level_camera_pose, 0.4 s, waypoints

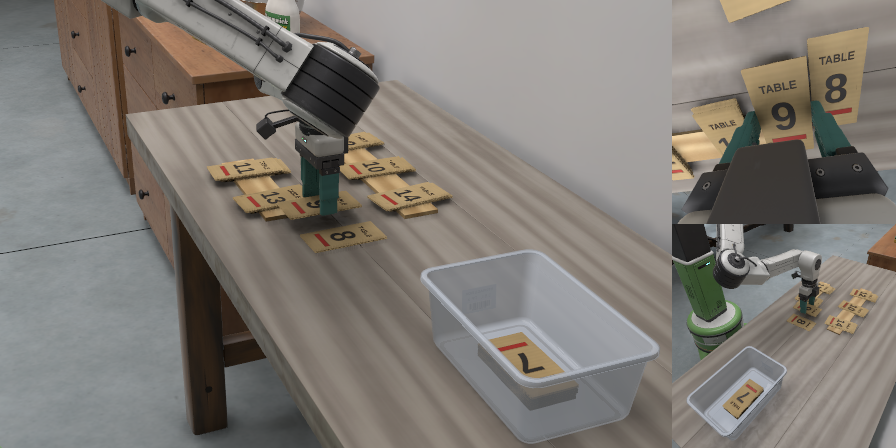R -26 656 1444, 0 100 0, 40 0 -92, 66. Base. Camera 1498, 0 44 90, 100 0 0
R494664611500600500540500408066 B500500500

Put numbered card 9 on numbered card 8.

R499665602500600500540500408064
